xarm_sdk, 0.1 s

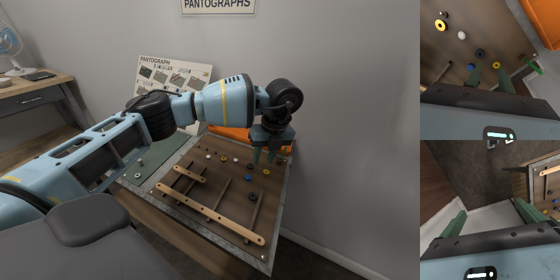R 384 -198 228, 0 0 -100, 0 100 0, 110. L 589 103 57, -1 0 -100, 62 -79 -1, 35. Base. Head 34 39. Camera 210 48 415, 64 44 -63, 56 -83 0
right.set_servo_cartesian([384.1, -197.9, 228.1, -180.0, 0.0, 180.0])
right.set_gripper_position(850)
left.set_servo_cartesian([589.0, 102.7, 57.3, -179.7, 0.6, 38.1])
left.set_gripper_position(273)
base.move(0.0, 0.0, 0.0)
head.move(34.4, 39.0)

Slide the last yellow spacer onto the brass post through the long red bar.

right.set_servo_cartesian([384.0, -197.7, 228.1, -180.0, 0.0, 180.0])
left.set_servo_cartesian([593.4, 83.9, 44.3, -180.0, 0.5, 38.1])
base.move(0.1, -0.2, 0.0)
